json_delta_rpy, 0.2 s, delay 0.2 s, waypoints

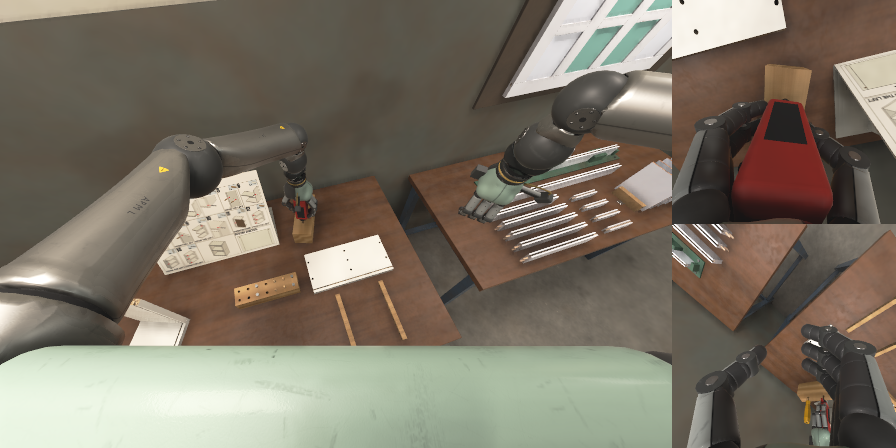R 503 -353 366, 25 -7 -97, -87 43 -26, 40, tips 0 -29 145, 23 28 146, 0 28 146, -23 28 146. L 641 123 144, -1 2 -100, 0 100 2, 35, tips 0 26 144, 23 -26 146, 0 -27 147, -23 12 137. Base. Head 0 57. Camera 126 -1 857, 54 0 -84, 0 -100 0

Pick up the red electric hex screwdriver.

{"right": {"position": {"x": -0.1, "y": 0.0, "z": 0.0}, "rotation": {"roll": 0.0, "pitch": 0.4, "yaw": 0.5}, "thumb": {"thumb_x": 0.0, "thumb_y": 0.1, "thumb_z": 0.1}, "index": {"index_x": 0.0, "index_y": 0.7, "index_z": 0.2}, "middle": {"middle_x": 0.0, "middle_y": 0.7, "middle_z": 0.2}, "ring": {"ring_x": 0.0, "ring_y": 0.7, "ring_z": -0.3}}, "left": {"position": {"x": 0.1, "y": -0.5, "z": 25.6}, "grip": 0.17, "thumb": {"thumb_x": 0.0, "thumb_y": -37.9, "thumb_z": -20.7}, "index": {"index_x": 0.0, "index_y": 26.1, "index_z": -9.0}, "middle": {"middle_x": 0.0, "middle_y": 28.2, "middle_z": -10.0}, "ring": {"ring_x": 0.0, "ring_y": 0.1, "ring_z": 0.0}}, "base": {"forward": 0.3, "left": -0.6, "turn_left": 0.0}}
